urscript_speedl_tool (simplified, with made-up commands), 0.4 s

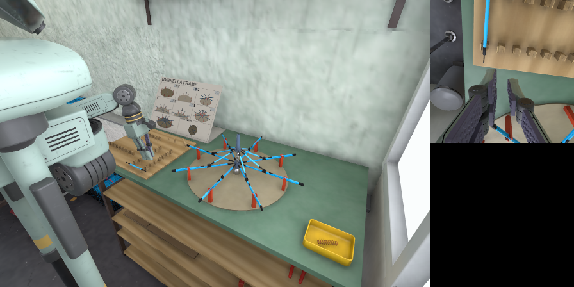R -269 472 743, 21 97 -8, 41 -1 91, 14. Base. Camera 562, 0 50 87, 100 1 0

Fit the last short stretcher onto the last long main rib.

speedl(in_tool([0.135, -0.047, 0.022, 0.07, 0.03, 0.28]), a=5)
rq_move(225)
set_base([0.000, 0.000, 0.000])
